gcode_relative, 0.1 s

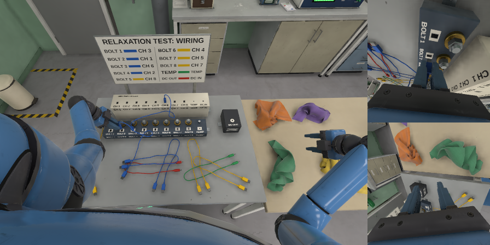R 527 -376 1123, 46 22 -86, -80 -32 -50, 40. L 479 495 937, 15 -47 -87, 96 29 1, 15. Base. Head 16 58. Camera 97 18 1750, 52 14 -84, 27 -96 0

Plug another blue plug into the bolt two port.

T2 G91 G1 X-0.3 Y0.0 Z-1.1 A-0.3 B0.2 C0.0 S0.0
